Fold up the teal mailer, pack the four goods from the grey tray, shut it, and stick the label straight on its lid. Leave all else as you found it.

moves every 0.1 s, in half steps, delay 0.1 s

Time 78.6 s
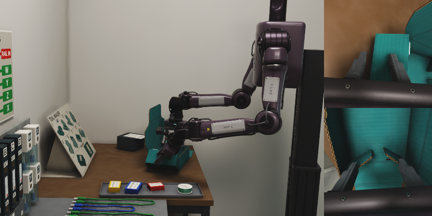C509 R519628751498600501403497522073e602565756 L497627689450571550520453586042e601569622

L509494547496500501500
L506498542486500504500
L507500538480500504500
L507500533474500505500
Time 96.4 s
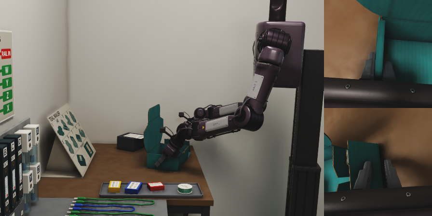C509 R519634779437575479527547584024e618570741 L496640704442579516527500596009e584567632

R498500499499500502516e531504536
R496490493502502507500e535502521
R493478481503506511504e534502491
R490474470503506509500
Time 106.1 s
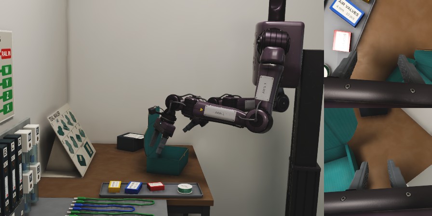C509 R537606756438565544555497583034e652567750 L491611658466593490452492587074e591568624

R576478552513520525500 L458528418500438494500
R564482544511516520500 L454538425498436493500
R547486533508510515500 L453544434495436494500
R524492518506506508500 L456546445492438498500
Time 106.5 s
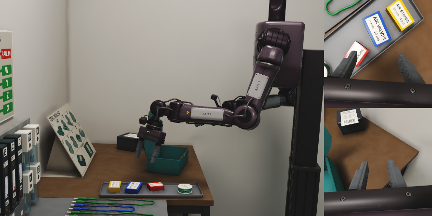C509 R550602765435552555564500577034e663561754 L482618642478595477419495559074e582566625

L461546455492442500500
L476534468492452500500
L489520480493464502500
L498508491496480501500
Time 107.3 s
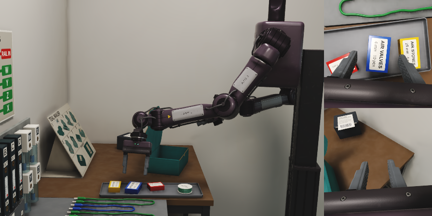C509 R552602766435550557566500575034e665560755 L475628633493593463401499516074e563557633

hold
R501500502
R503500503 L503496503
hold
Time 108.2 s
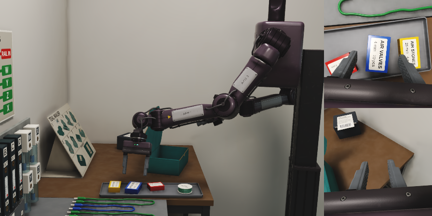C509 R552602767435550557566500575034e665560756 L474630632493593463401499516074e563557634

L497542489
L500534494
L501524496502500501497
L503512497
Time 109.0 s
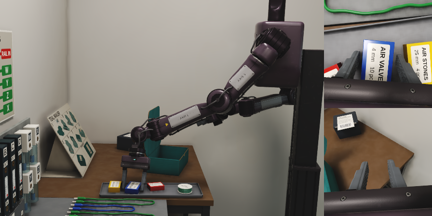C509 R552602767435550557566500575034e665560756 L473643629492593463401498517062e558553639

L502496499500500500497
hold
L504498499500500500497
hold
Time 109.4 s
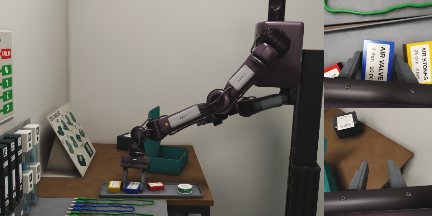C509 R552602767435550557566500575034e665560756 L473642629493593464401499517056e558553639

L502498501500500500497
hold
L502496501500500500497
hold
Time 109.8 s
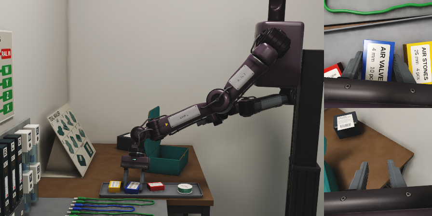C509 R552602767435550557566500575034e665560756 L473643629493593464401499517052e557553639

L504498499499500502497
L504498499
L502498499500500500497
L502498499500500500497
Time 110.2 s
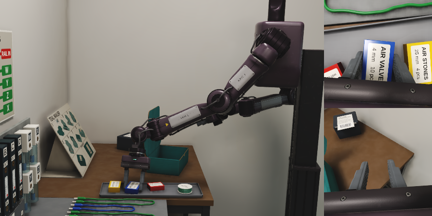C509 R552602767435550557566500575034e665560756 L473643629492593463401498517051e558553638

L502496501500500500497
L504496501500500500497
hold
hold
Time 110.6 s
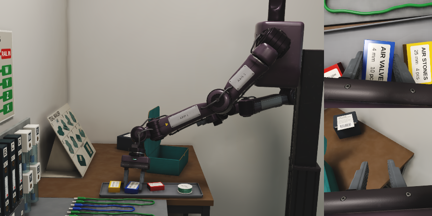C509 R552602767435550557566500575034e665560756 L473642629492593463401499517051e558553639

L502498499500500500497
hold
L502482501
L502452501
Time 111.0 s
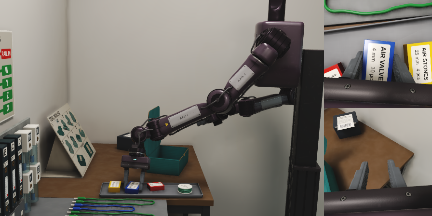C509 R552602767435550557566500575034e665560756 L473641629493593463401499517051e558554638

L510432509501508498500e533524466
L521428527504522495500
L536434546507538492500
L549444567509552490500
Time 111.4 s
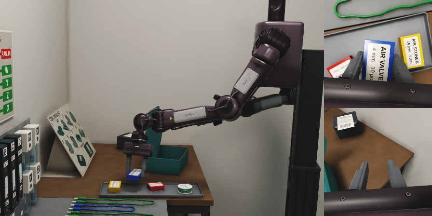C509 R552602767435550557566500575034e665560756 L476628634490594466404500529051e565558632

L557454580509558490500
L562460586509560492500
L561468589508560494500
L560474593507560498500
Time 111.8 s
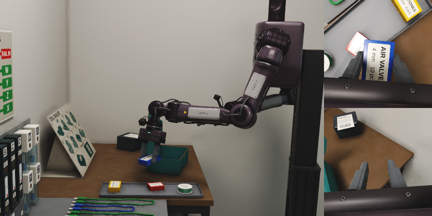C509 R552602767435550557566500575034e665560756 L490617654483597480430502571051e582566628

L557480594504560501500
L552486597503558503500
L545492601505558506500
L540498604502560507500
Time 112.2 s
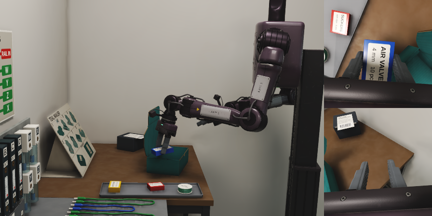C509 R552602767435550557566500575034e665560755 L500614673475597491464499593051e589568628

L528506607501560511500
L516514607500558513500
L507518596500552515500
L497518572498542512500
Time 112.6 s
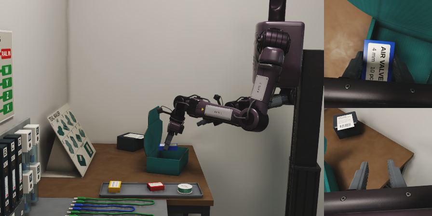C509 R552602767435550557566500575034e665560755 L506617699465593506513499599051e588568631

L496514543500526508500
R502498499 L499504516501510504500
L502500501
hold
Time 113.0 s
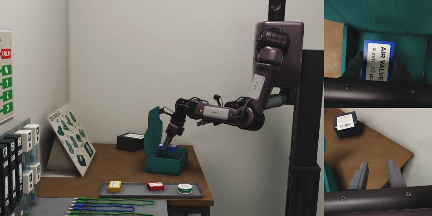C509 R552602767435550557566500575034e665560756 L505619705462592510525500597051e586568632

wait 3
L501498498
hold
hold
L501524496
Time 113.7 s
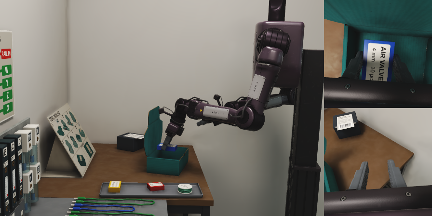C509 R552602767435550557566500575034e665560756 L505619705462592510525500597051e586568632

L502552494
L502564492e493498496
L502562492
L502554494
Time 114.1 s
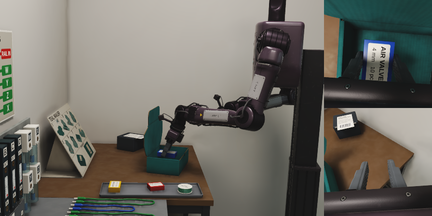C509 R552602767435550557566500575034e665560756 L505630704462592509525500597051e585568631

L501542498
L502534499
L502528499
L502520499
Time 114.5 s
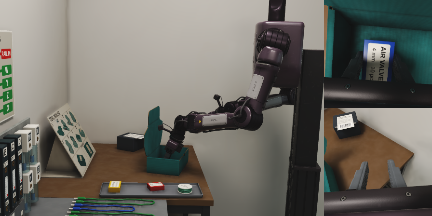C509 R552602767435550557566500575034e665560756 L505639703462592510525500597051e585567633

L502512501500500500513
hold
hold
hold
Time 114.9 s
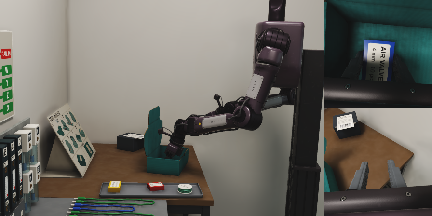C509 R552602767435550557566500575034e665560756 L505643703462592510525500597058e584567634

hold
hold
L502466499
L503432497
L503408497
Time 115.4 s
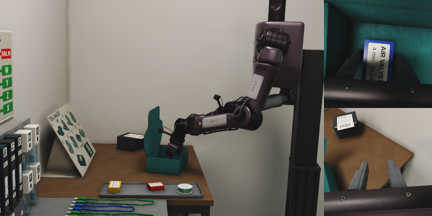C509 R552602767435550557566500575034e665560756 L505637703462592510525500597064e585568632

L500400492500498500508
L491416462498496499500
L482440428499494498518
L474462405499492498500
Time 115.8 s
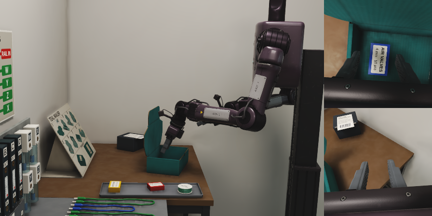C509 R552602767435550557566500575034e665560756 L504620700462592509524500597066e587568629

L472478398499490498504
L467490396499490498500
L460496398498490499500
L452502402498490499500
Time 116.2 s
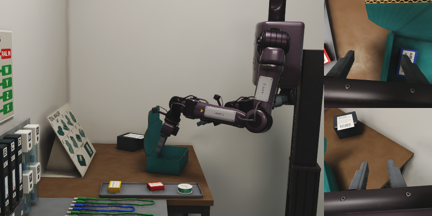C509 R552602767435550557566500575034e665560756 L496614675464593505516501599085e594569628

L447506407498490499500
L439510413499490502500
L431510417499490502500
L428514420499490502500
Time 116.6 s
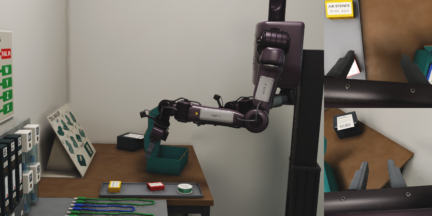C509 R552602767435550557566500575034e665560756 L483616655463593502509501600085e588568629

L424518427501490502500
L424524433501490502500
L426526442501490502500
L439526454501490502500
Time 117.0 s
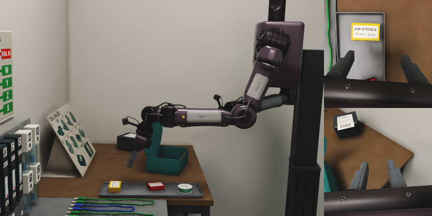C509 R552602767435550557566500575034e665560756 L465621639463593500501500600085e573562628

L457524468501492502500
L479512485
L495500496
hold
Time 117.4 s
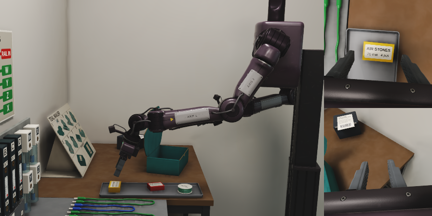C509 R551602767435550557566500575034e665560756 L456626633462592500497499600085e566559627

hold
hold
hold
L503498503
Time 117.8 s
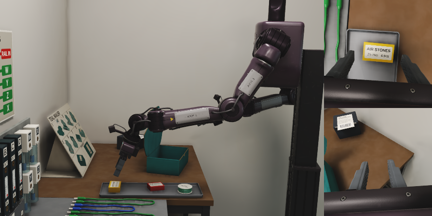C509 R552602767435550557566500575034e665560756 L456626633462592499497499600085e566559627

hold
hold
hold
L498522501499502502510
L491546502499502502512
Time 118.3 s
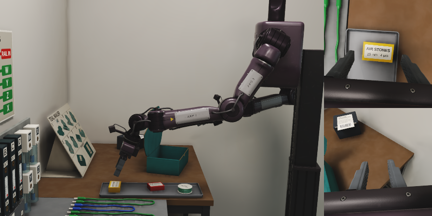C509 R552602767435550557566500575034e665560756 L457626633462592499497499600085e567559627

L492544500
L496532501
L499526502
L499520502
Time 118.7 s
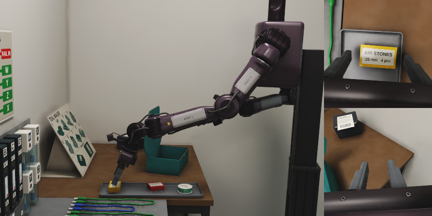C509 R551602767435550557566500575034e665560756 L454636633461592500497499600097e561555629

L499518502
L500516500500502500497
L500510500
hold
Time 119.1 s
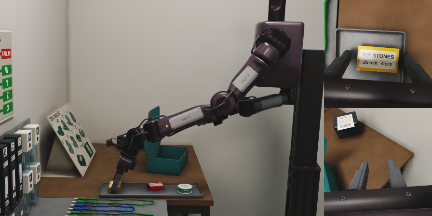C509 R552602767435550557566500575034e665560756 L454640633461592500498499600097e558553630

L504498501500498500497
L504496499500498500497
hold
L504496501500500500497
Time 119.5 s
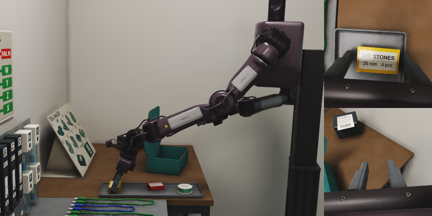C509 R552602767435550557566500575034e665560756 L454640633461592500498499600091e558553630

L504498501
L504498501500500500497
hold
L502498501500500500497
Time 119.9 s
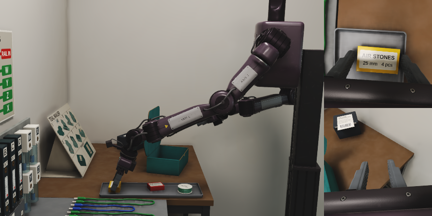C509 R552602767435550557566500575034e665560756 L454640633461592500498499600085e558553630

hold
L502496501500500500497
hold
L504496501499500502497
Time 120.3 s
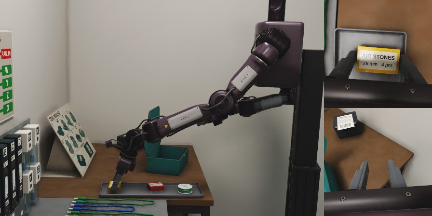C509 R552602767435550557566500575034e665560756 L453641633462592500498499600079e557552630

hold
L504498499500500500497
hold
L502498501500500500497
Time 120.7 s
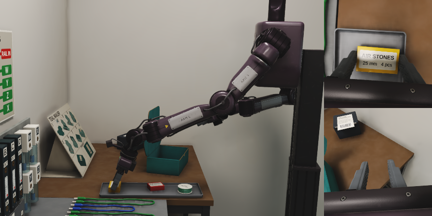C509 R552602767435550557566500575034e665560756 L454640633461592500498499600075e558553630

L502498501500500500497
L504498501500500500497
L504498501500500500497
L504498501500500500497
hold
L504498501500502500497
L504482501
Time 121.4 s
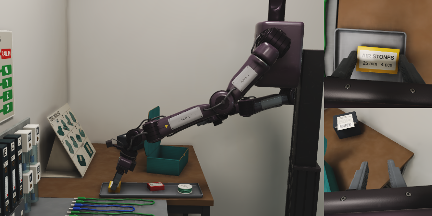C509 R552602767435550557566500575034e665560756 L454640633461592499497500600074e558553630

L504456499500500500500
L509436505501504502500
L521430519501516504500e541524481
L540436535500530506500e551530482
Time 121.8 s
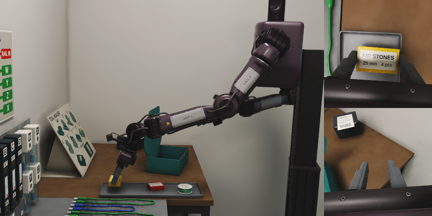C509 R552602767435550557566500575034e665560756 L455631635460592501501499600074e566558627

L560446549502544509500
L576456559502550509500
L582464562498552508500
L583474565496554507500
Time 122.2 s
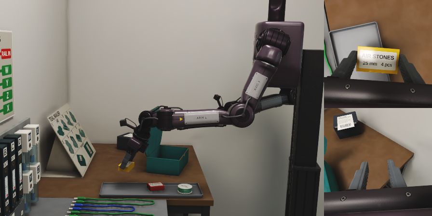C509 R552602767435550557566500575034e665560756 L467620643457589513529500596074e578564625

L584480567496554505500
L581484570495552503500
L580488574493552502500
L576490581494552500500
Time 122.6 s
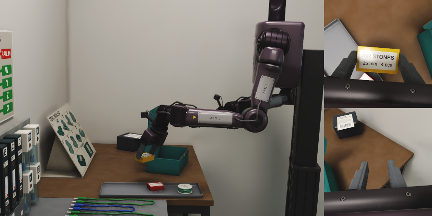C509 R552602767435550557566500575034e665560756 L487615659462589527568506573074e591569627

L568492587494550498500
L560496591492548498500
L552498597495544496500
L541500598497538495500
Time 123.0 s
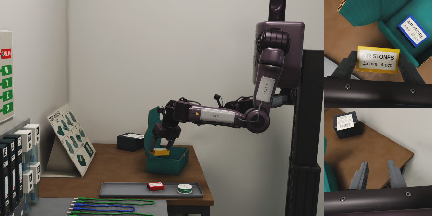C509 R552602767435550557566500575034e665560756 L500614676473590533588509547074e591569630

L536502601497534495500
L530504601497530495500
L526506600498528493500
L524506599500524494500
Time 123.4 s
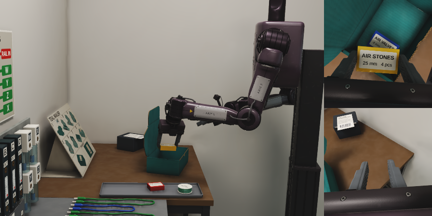C509 R552602767435550557566500575034e665560756 L508614698486592536597507521074e586568639

L521508596502520494500
L518508585501518496500
L514506565501514498500
L509502540501508498500
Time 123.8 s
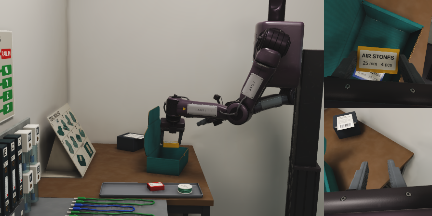C509 R552602767435550557566500575034e665560756 L513617721497593538600502503074e577564649

L504500514
hold
hold
hold
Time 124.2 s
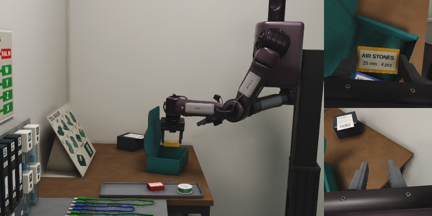C509 R552602767435550557566500575034e665560756 L513617725498593538600501501074e576563650

hold
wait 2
L501498496
hold
hold
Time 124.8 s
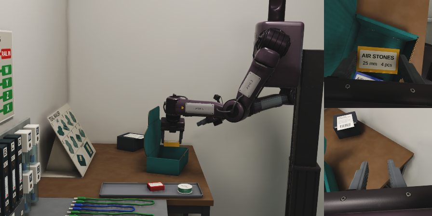C509 R552602767435550557566500575034e665560756 L513617725498593538600501501074e576563650

L502498499
L502502499
L502522499
L501546498
L499560498
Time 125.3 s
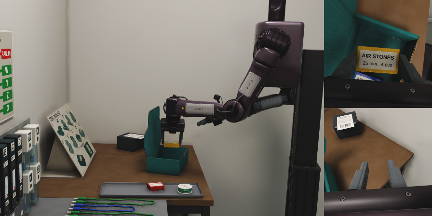C509 R552602767435550557566500575034e665560756 L513620725498593538600501501074e576563649

L501562498
L501554498
L501540498
L502534499
